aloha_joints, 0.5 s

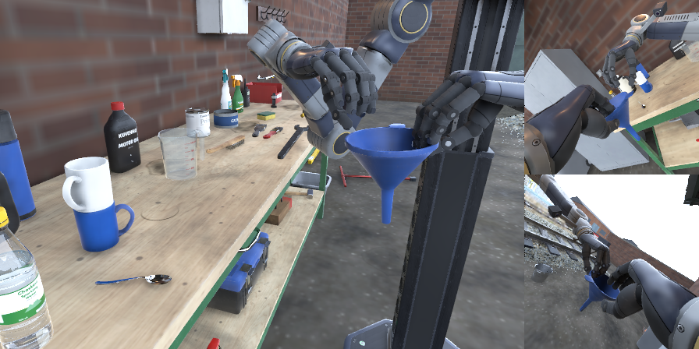R joints 60 31 -23 104 87 -91 -44, 463 -261 321, 39 48 -79, 55 56 62, 31, tips 15 24 124, 21 71 125, 4 69 126, -13 72 121, -27 72 109. L joints 17 91 -105 81 -13 16 101, 501 -163 296, 11 -56 -82, -13 81 -57, 1, tips 16 -37 124, 21 -53 126, 5 -52 125, -13 -55 121, -27 -61 109. Torso joints 748. Camera 989 -226 422, -88 -30 -36, -32 95 1
[0.295, 1.587, -1.826, 1.406, -0.233, 0.288, 1.759, 0.01, 0.016, -0.037, 0.124, 0.021, -0.053, 0.126, 0.005, -0.052, 0.125, -0.013, -0.055, 0.121, -0.027, -0.061, 0.109, 1.050, 0.536, -0.402, 1.812, 1.513, -1.591, -0.775, 0.32, 0.015, 0.024, 0.124, 0.021, 0.071, 0.125, 0.004, 0.069, 0.126, -0.013, 0.072, 0.121, -0.027, 0.072, 0.109, 0.748]

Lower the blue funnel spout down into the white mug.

[0.295, 1.587, -1.825, 1.406, -0.233, 0.287, 1.759, 0.00, 0.016, -0.046, 0.122, 0.020, -0.046, 0.123, 0.005, -0.051, 0.125, -0.012, -0.054, 0.121, -0.028, -0.060, 0.109, 1.008, 0.458, -0.429, 1.770, 1.465, -1.530, -0.843, 0.27, 0.015, 0.026, 0.124, 0.021, 0.068, 0.125, 0.004, 0.068, 0.126, -0.013, 0.069, 0.121, -0.027, 0.071, 0.109, 0.748]
